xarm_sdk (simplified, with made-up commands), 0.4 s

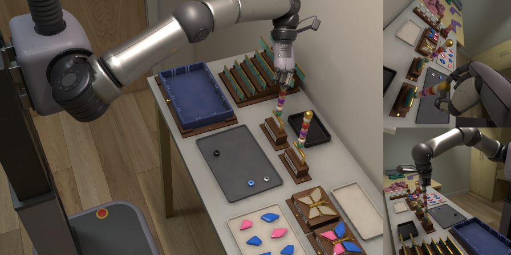R 585 -165 211, 0 0 -100, -45 -89 0, 9, tips 14 24 90, 15 54 92, 6 38 53, -8 35 48. Base. Camera -2 -937 1088, 26 61 -75, 92 -39 0
arm.set_servo_cartesian([584.6, -165.1, 211.0, -179.9, 0.0, -26.9])
arm.set_gripper_position(95)
arm.move_thumb(14.2, 24.1, 90.3)
arm.move_index(14.6, 53.7, 92.0)
arm.move_middle(5.5, 37.6, 53.1)
arm.move_ring(-8.0, 34.8, 48.0)
base.move(0.0, 0.0, 0.0)

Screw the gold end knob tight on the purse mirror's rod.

arm.set_servo_cartesian([585.0, -167.6, 210.6, -179.9, 0.1, 4.7])
arm.set_gripper_position(165)
arm.move_thumb(14.2, 20.1, 90.3)
arm.move_index(13.7, 58.4, 91.9)
arm.move_middle(5.5, 36.8, 53.9)
arm.move_ring(-8.0, 34.0, 48.9)
base.move(-0.1, 0.0, 0.0)
